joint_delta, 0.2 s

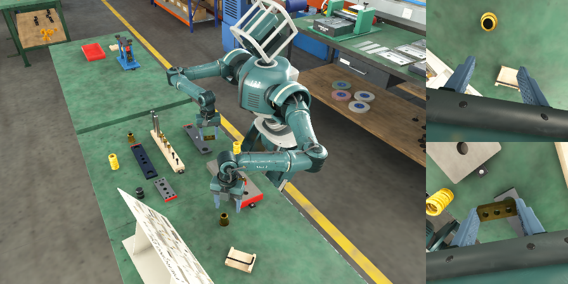R joints 86 19 -87 118 -92 93 29, 323 -13 126, 0 -1 -100, 94 -35 0, 56. L joints 80 68 -72 88 86 -98 65, 469 430 151, 0 0 -100, -71 70 0, 66. Torso joints 382. Base. Camera 860 1150 1067, -34 -72 -61, -89 46 -4

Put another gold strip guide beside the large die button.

R502380500406498496441490 L500500500501500500501500 B500500500
